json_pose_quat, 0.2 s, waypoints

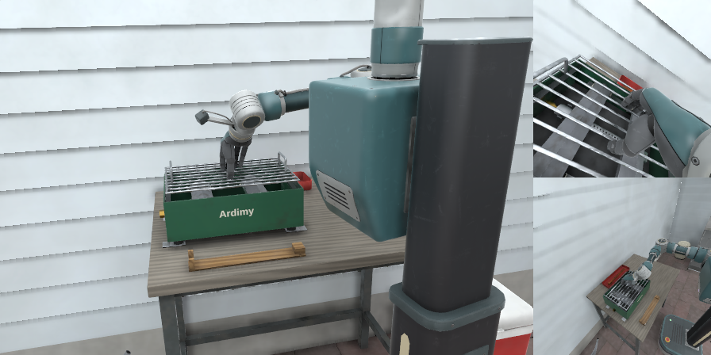R 560 118 930, 7 12 -99, 98 -17 5, 69, tips 14 6 124, 20 90 125, 4 90 126, -13 90 122, -27 86 109. Base. Camera -483 444 1284, 87 -37 -32, -40 -92 -3
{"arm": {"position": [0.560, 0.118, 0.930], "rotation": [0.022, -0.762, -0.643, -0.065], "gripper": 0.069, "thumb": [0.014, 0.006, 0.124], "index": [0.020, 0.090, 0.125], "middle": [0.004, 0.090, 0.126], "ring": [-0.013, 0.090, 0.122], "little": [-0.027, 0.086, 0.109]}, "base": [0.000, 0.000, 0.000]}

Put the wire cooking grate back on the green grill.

{"arm": {"position": [0.560, 0.118, 0.921], "rotation": [0.023, -0.763, -0.643, -0.066], "gripper": 0.054, "thumb": [0.016, 0.047, 0.116], "index": [0.020, 0.066, 0.124], "middle": [0.005, 0.077, 0.124], "ring": [-0.013, 0.083, 0.121]}, "base": [0.000, 0.000, 0.001]}
